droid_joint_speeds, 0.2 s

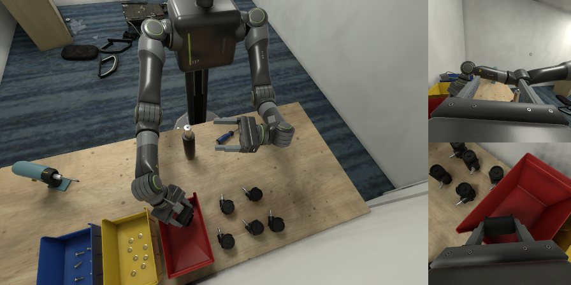R joints 67 25 34 -138 84 -50, 786 -285 111, 35 36 -86, 71 -70 0, 62. L joints 67 -2 53 98 -86 -63, 622 -120 331, -26 -97 3, -97 26 0, 86. Torso joints 733. Camera 908 -259 841, -45 20 -87, 30 95 6

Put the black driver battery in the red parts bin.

[-0.07, -0.04, -0.11, 0.00, -0.16, -0.09, 0.53, 0.00, 0.01, 0.00, 0.01, 0.00, 0.00, 0.22, 0.000]
